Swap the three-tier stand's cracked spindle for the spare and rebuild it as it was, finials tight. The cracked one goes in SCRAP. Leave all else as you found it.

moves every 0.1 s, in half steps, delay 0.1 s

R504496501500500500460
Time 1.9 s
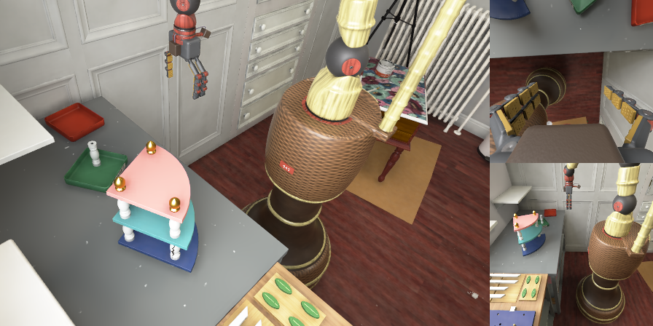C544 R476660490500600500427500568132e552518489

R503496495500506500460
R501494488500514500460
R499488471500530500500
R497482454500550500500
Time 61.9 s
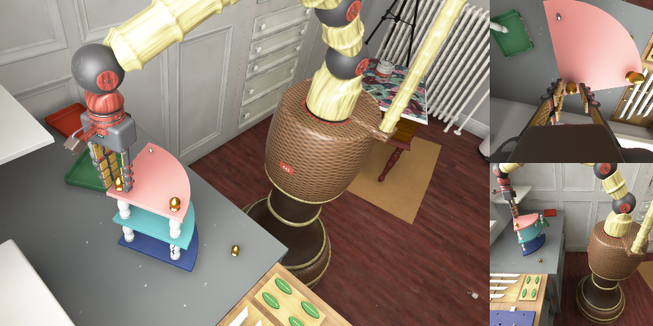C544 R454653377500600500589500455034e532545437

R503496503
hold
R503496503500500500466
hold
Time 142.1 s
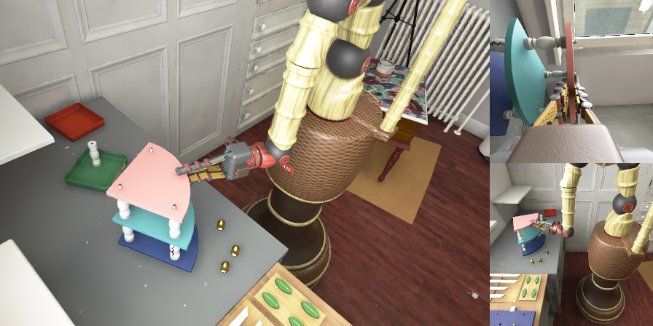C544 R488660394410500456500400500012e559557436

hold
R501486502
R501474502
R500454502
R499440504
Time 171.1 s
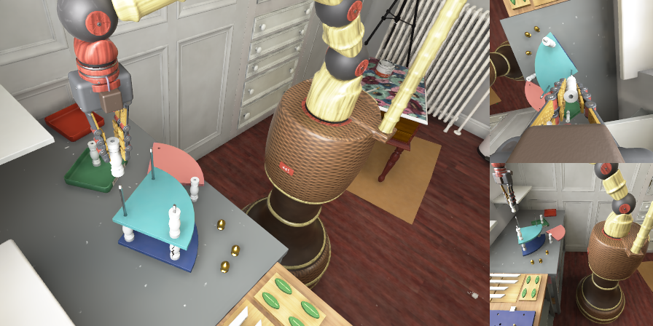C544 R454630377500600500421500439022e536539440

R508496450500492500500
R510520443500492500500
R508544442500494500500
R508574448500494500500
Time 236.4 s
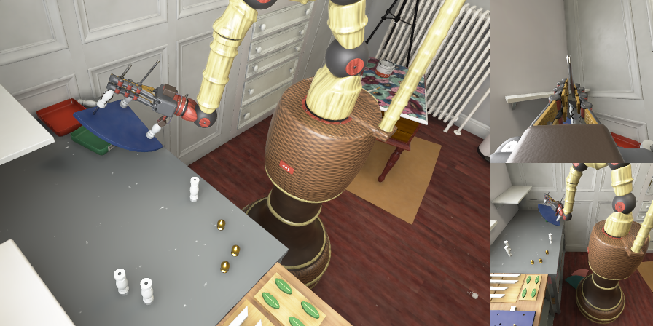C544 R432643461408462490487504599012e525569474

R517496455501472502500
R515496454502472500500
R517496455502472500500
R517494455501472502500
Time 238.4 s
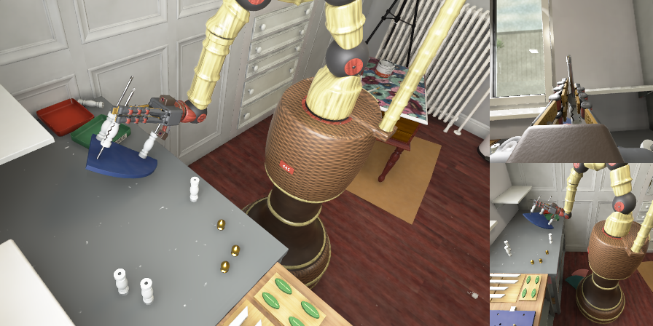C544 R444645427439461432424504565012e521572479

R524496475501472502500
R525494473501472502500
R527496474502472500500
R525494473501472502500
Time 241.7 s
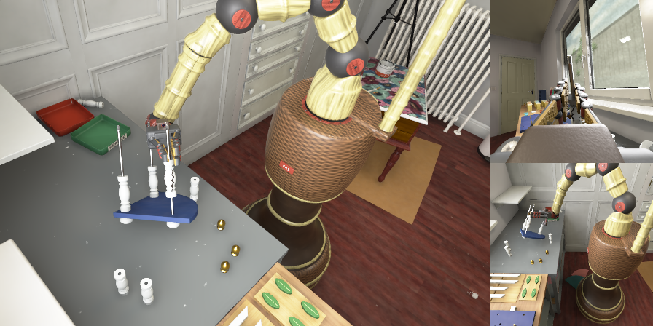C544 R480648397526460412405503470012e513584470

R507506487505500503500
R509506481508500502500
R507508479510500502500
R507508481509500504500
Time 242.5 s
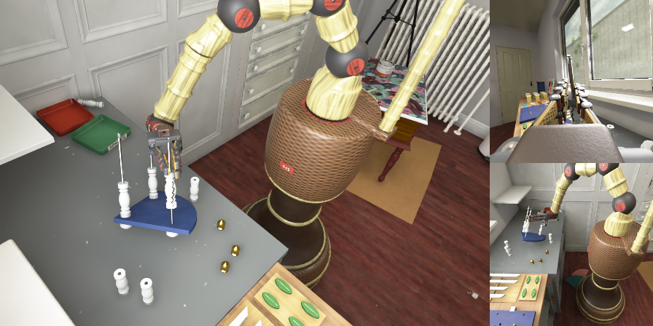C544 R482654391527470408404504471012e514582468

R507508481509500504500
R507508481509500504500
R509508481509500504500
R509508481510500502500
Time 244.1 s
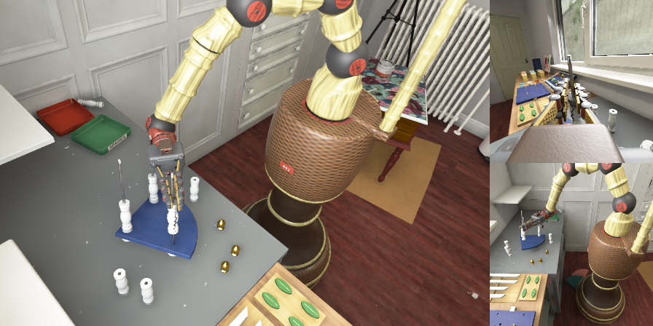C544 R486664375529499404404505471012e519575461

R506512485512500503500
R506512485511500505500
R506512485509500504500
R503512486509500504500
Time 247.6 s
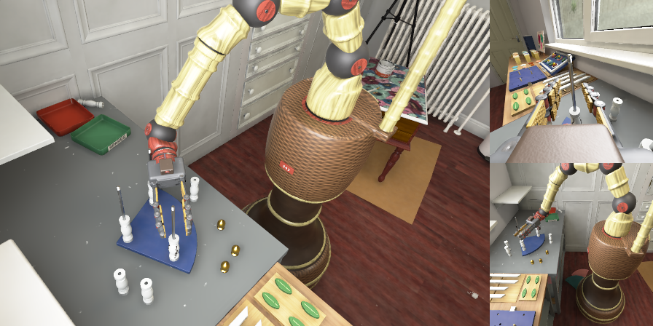C544 R488674364528522407404507473046e522572454

hold
R502498500500502500500
R502498500500504500500
R502496500500510500500
R502496500500514500500
R504496501500520500500
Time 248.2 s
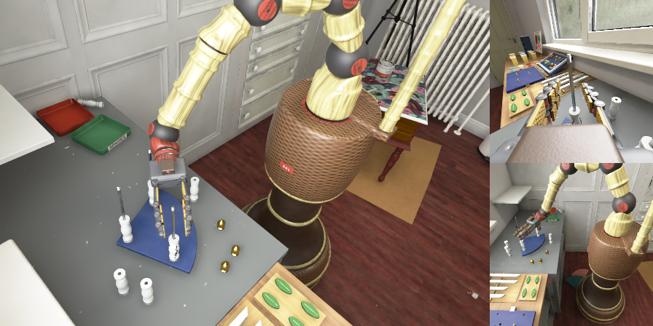C544 R487674364524522405403507477046e523571454

R502498499500524500500
R500496498500526500500
R504496501500528500500
R504496507500528500500
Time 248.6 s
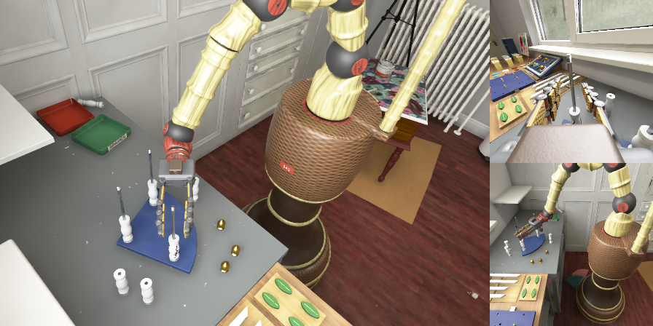C544 R487674364508522403400507493046e527568454

R507494514500528500500
R507492520500528500500
R507490520500530500500
R508492518500530500500
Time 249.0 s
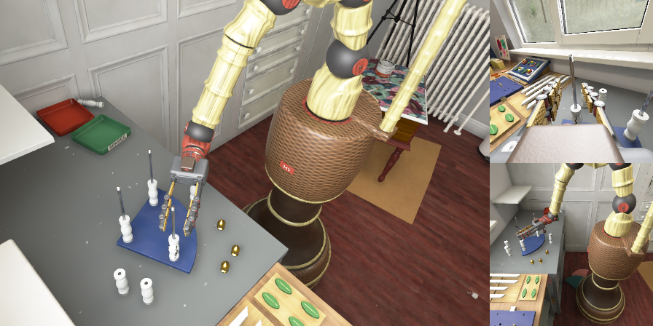C544 R488674366489522403401507513046e534563454

R506496518500528500500
R508500516502526499500
R509508514507524498500
R511514513512524495500
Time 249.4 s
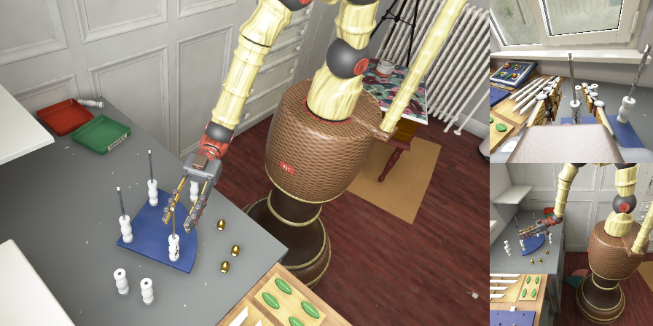C544 R489674370470524407406507532046e541560454

R514522512516522494500
R514524512518522494500
R514526512518522494500
R514524512518522494500
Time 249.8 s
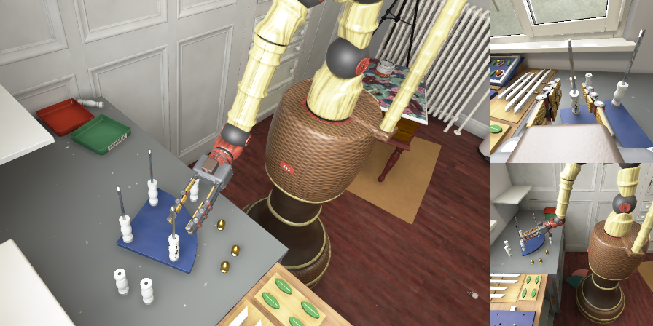C544 R491679372458535416412506547046e547556451

R514524512518522492500
R514524512516520492500
R514524512516520494500
R510518509514516495500
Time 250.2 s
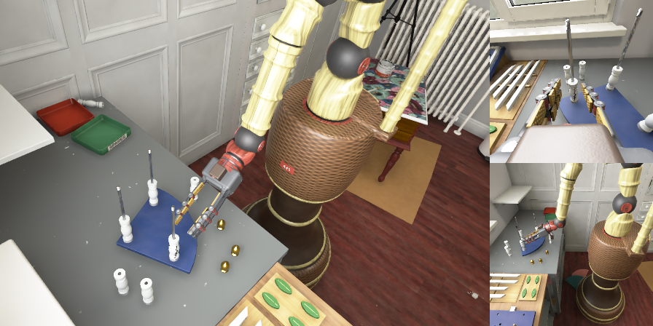C544 R494684374449545427419504559046e554553447

R509512506511514496500
R507508506507510498500
R505504505505506497500
R501500504
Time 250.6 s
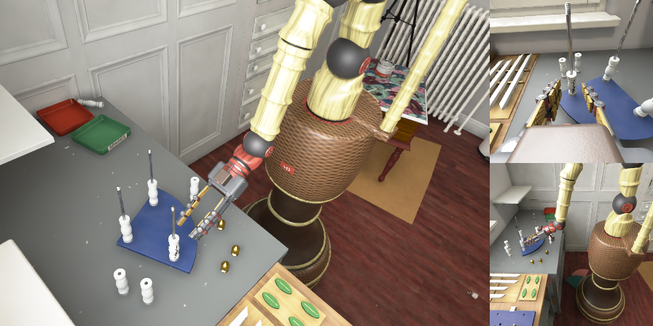C544 R496688375443552436426501567046e558552444

hold
hold
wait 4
R497498503
R497498505
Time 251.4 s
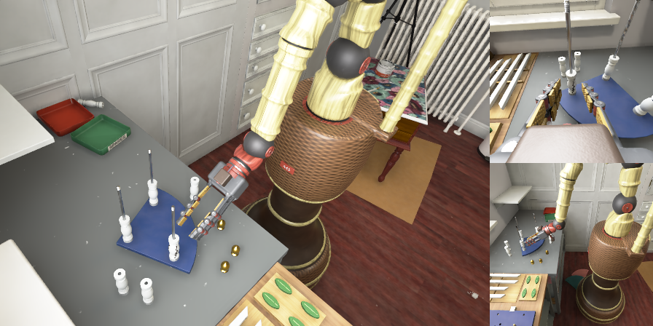C544 R496688375443553437426501567046e558552444

hold
hold
hold
R495502497
R488508489502502500500
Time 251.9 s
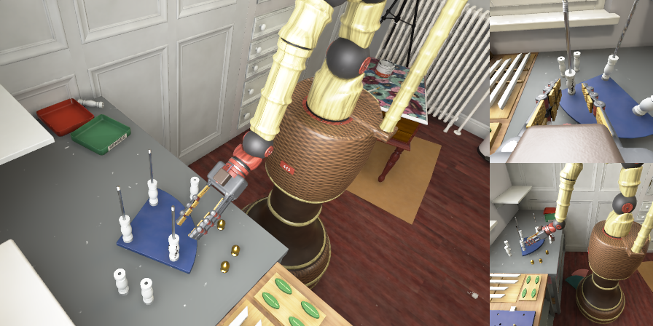C544 R495688375443553437426501567046e558552444

R477518476
R471522468500500500500
R471526468
R473522475
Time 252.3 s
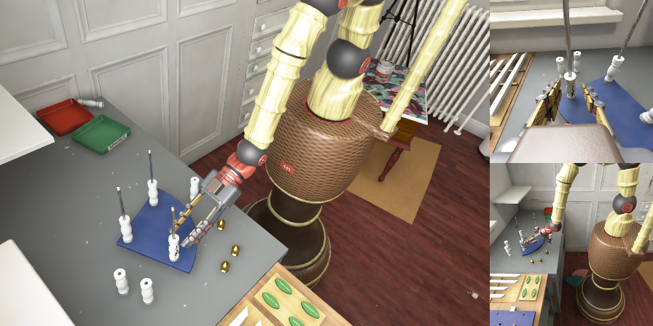C544 R490692370443554438426501568046e555556441

R482514481498500500500
R488506489
hold
R500498502
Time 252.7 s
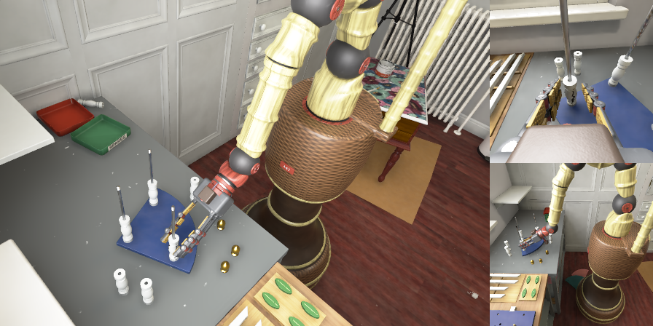C544 R487696366443553437426501568046e552561438

hold
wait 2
R500498502500500500476
hold
R500496502
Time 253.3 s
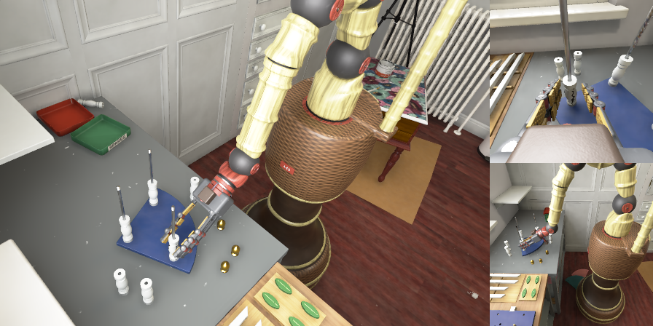C544 R487696366443553437426501568046e552561437

hold
hold
hold
hold
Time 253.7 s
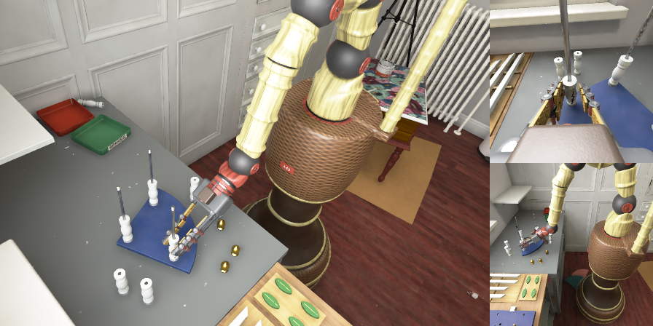C544 R487696366443553437426501568029e552561437

hold
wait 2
R500490502
R500484502
R500476502
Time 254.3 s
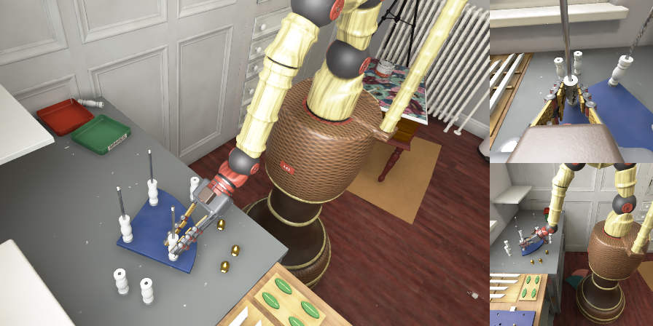C544 R487695366443553437426501568024e552561437

R501476504
R501474504
R500476502
R500478502
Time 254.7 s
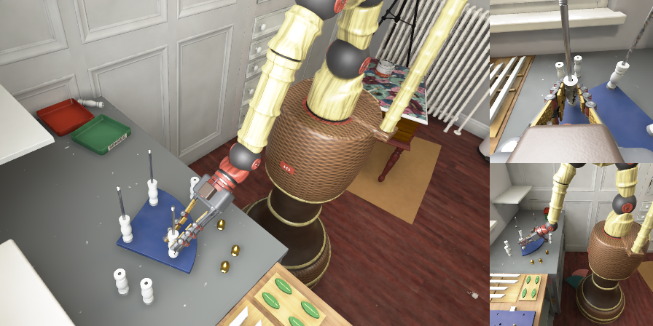C544 R487691366443553437426501568024e553557439

R501482502
hold
hold
R500496502
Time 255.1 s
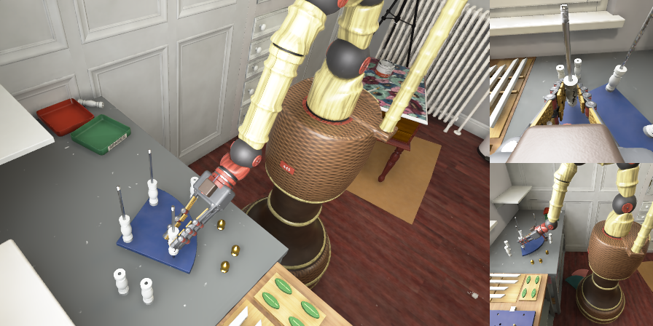C544 R487689366443553437426501568024e554555440

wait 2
R499490504
R499480504
R500466502
R501458502
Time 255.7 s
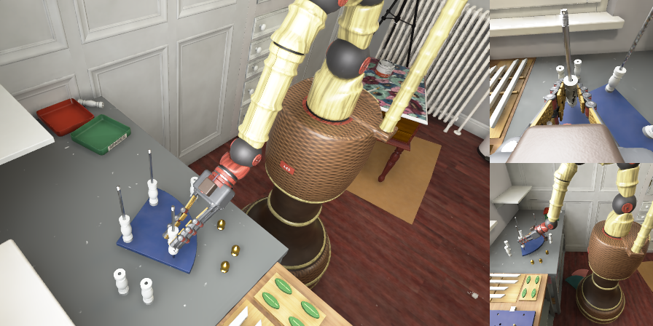C544 R487687366443553437426501568024e555554441

R501452502
R501454504
R500452502
R500454502
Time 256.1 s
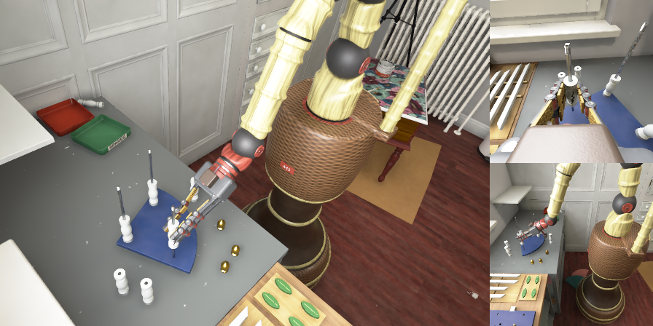C544 R487680366443553437426501568024e558548444

R498452501
R499454504
R499454504
R500456502
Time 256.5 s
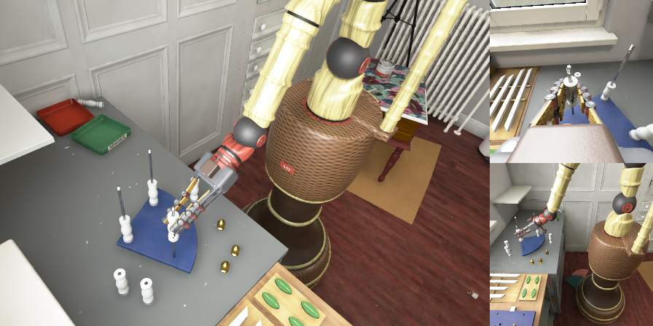C544 R487670366443553437426501568024e562542448

R500466502
R500476502
hold
hold
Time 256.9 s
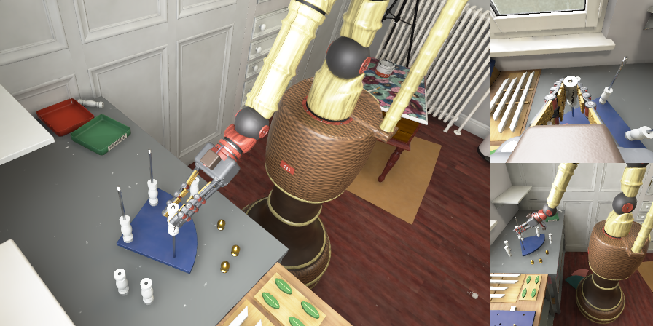C544 R487664366443553437426501568023e564538451

hold
R499488504
R501478504
R501466504
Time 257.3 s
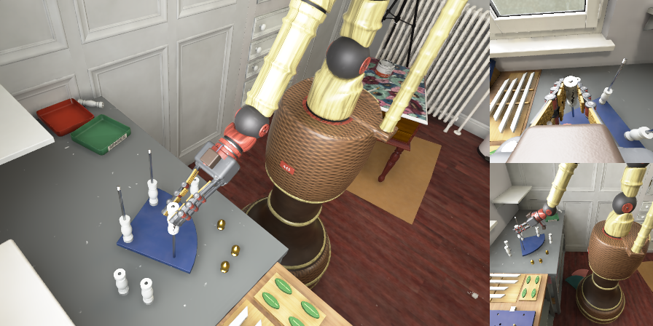C544 R487663366443553437426501568024e565538451

R501460502
R500458502
R500460502
R499460504
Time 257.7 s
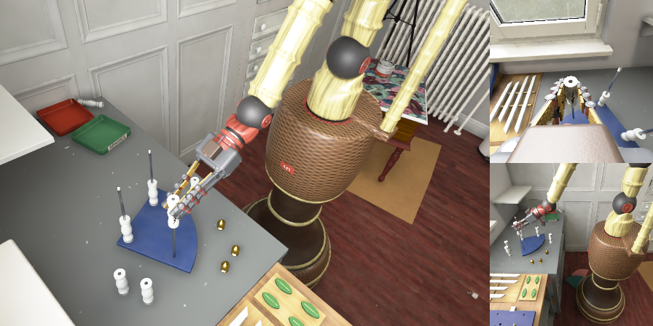C544 R487656366443553437426501568023e568534454

R500460502
R500460502
R501460504
R501460504
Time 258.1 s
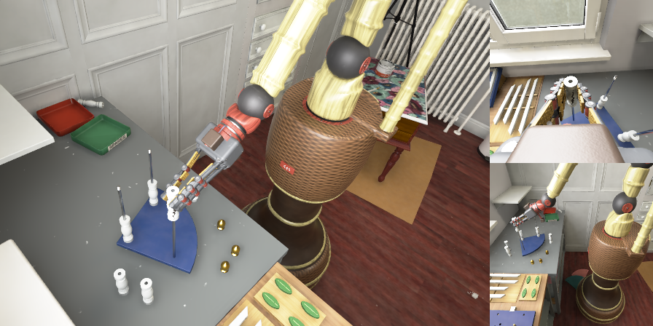C544 R487649366443553437426501568023e571530458

R500456502
R500458502
R499462504
R499468504
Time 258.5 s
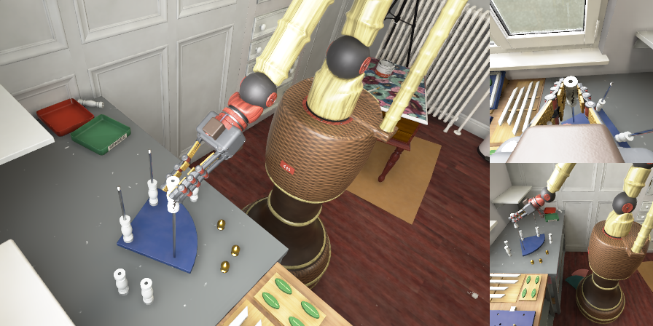C544 R487641366443553437426501568023e574526461

R500476502
R501486502
hold
hold
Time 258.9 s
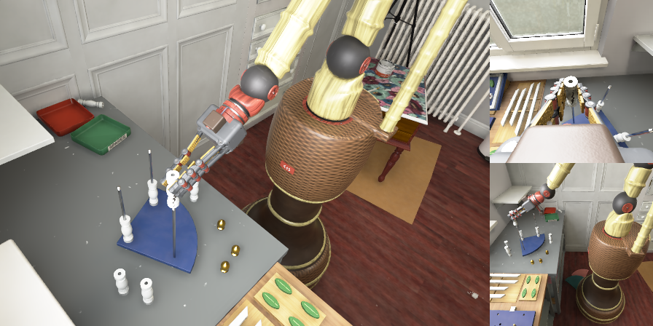C544 R487637366443553438427501568023e576525463

hold
R499486504500500500490
R499476504500500500490
R499460504500500500490
R501456504
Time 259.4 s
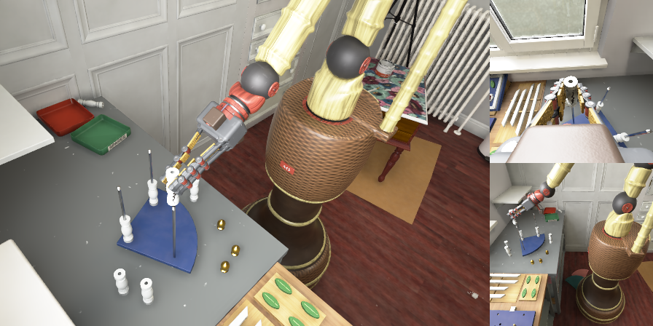C544 R487635366443553438426501568023e577524464

R493460513498502500500
R482474524500504500500
R463482543500508500500
R447484559500514500500
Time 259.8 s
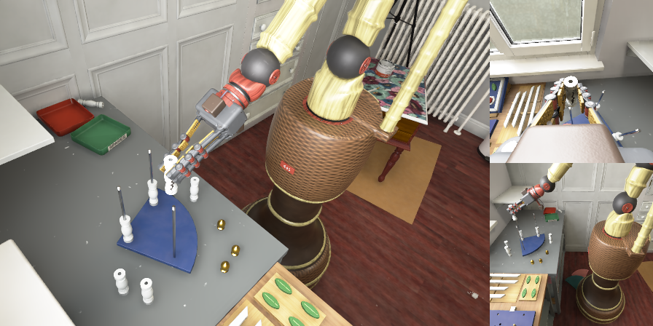C544 R485628369442553438428501569023e579521468

R436490577500518500500
R427494590500520500500
R424496595500522500500
R422498594500522500500
